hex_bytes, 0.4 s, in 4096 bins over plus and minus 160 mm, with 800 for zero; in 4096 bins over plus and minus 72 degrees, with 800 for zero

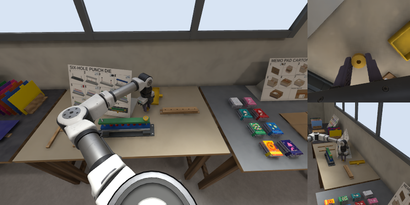R -46 578 524, 0 100 0, 60 0 80, 28. Base. Camera 611, 0 71 71, 100 0 0

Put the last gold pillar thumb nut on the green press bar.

93648958A7FE803687FFF800800800
